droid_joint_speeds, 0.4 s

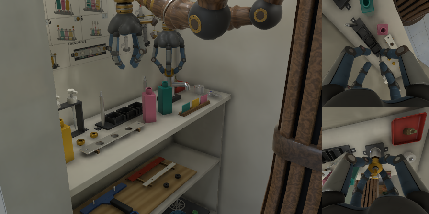R joints 15 11 -19 88 4 -98 146, 618 -233 995, 0 0 -100, -79 -62 0, 34, tips 0 -27 177, 27 0 178, 0 27 178, -27 0 178. L joints -59 17 47 97 -13 -109 21, 590 46 1085, 0 0 -100, -98 -21 0, 46, tips 0 32 179, 33 0 179, 0 -33 179, -33 -1 179. Torso joints 716. Base. Camera -252 820 1354, 61 -70 -37, -75 -66 -1

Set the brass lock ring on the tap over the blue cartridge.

[0.01, -0.01, -0.01, 0.01, 0.00, 0.00, -0.17, 0.81, 0.000, -0.067, 0.037, 0.098, -0.001, 0.062, 0.000, 0.094, 0.061, -0.097, 0.002, 0.063, 0.00, 0.00, 0.00, 0.00, 0.00, 0.00, 0.00, 0.77, 0.000, 0.000, 0.000, 0.000, 0.000, 0.000, 0.000, 0.000, 0.000, 0.000, 0.000, 0.000, 0.000, 0.000, 0.000, 0.000]
